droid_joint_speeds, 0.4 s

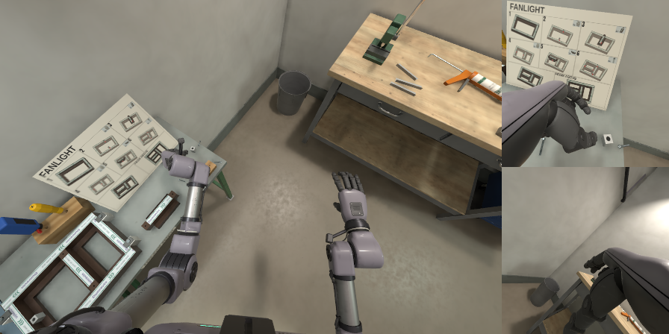R joints -31 8 129 0 -23 0, 402 -292 197, 61 -6 -79, 79 14 60, 96, tips 15 -12 123, 26 105 124, 5 106 125, -16 106 122, -40 102 103. L joints 7 -3 87 -38 -66 114, 548 343 111, 61 -9 -79, 4 -99 15, 19, tips 15 -23 124, 23 -71 126, 5 -43 74, -11 -40 66, -27 -37 59. Torso joints 608. Base. Camera 216 4 845, 36 3 -93, 8 -100 0

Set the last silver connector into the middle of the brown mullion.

[0.00, 0.00, 0.00, 0.00, 0.00, 0.01, 0.00, 0.000, 0.000, 0.000, 0.000, 0.000, 0.000, 0.000, 0.000, 0.000, 0.000, 0.000, 0.000, 0.000, 0.000, 0.000, 0.13, -0.03, -0.59, -0.21, 0.36, 0.43, 0.80, 0.000, 0.000, 0.000, 0.000, 0.000, 0.000, 0.000, 0.000, 0.000, 0.000, 0.000, 0.000, 0.000, 0.000, 0.000, 0.000, 0.000, 0.000, 0.000]
